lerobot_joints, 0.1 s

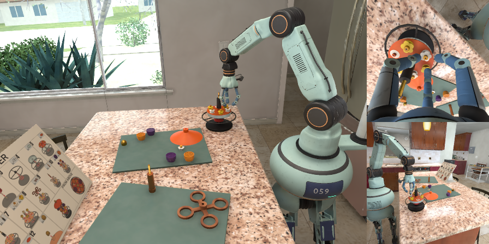R joints 141 29 100 6 57 -151, -391 -322 1062, 2 -1 -100, 99 11 2, 33, tips 0 -25 147, 21 12 146, -21 12 147. Torso joints 302. Base. Camera 962 -502 1590, -91 -4 -42, -2 100 -6
{"j1.pos": 140.9, "j2.pos": 28.9, "j3.pos": 99.7, "j4.pos": 5.6, "j5.pos": 56.8, "j6.pos": -150.8, "grip.pos": 23, "thumb_x.pos": 0.0, "thumb_y.pos": -24.8, "thumb_z.pos": 146.6, "index_x.pos": 21.0, "index_y.pos": 12.5, "index_z.pos": 146.2, "middle_x.pos": -21.4, "middle_y.pos": 12.1, "middle_z.pos": 146.8, "t1.pos": 302.3, "forward.pos": 0.0, "left.pos": 0.0, "turn_left.pos": 0.0}

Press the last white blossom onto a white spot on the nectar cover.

{"j1.pos": 142.2, "j2.pos": 24.8, "j3.pos": 104.0, "j4.pos": 5.4, "j5.pos": 56.8, "j6.pos": -154.5, "grip.pos": 23, "thumb_x.pos": 0.0, "thumb_y.pos": -24.8, "thumb_z.pos": 146.6, "index_x.pos": 21.3, "index_y.pos": 12.8, "index_z.pos": 146.1, "middle_x.pos": -21.6, "middle_y.pos": 11.8, "middle_z.pos": 146.9, "t1.pos": 302.3, "forward.pos": 0.0, "left.pos": 0.0, "turn_left.pos": 0.0}
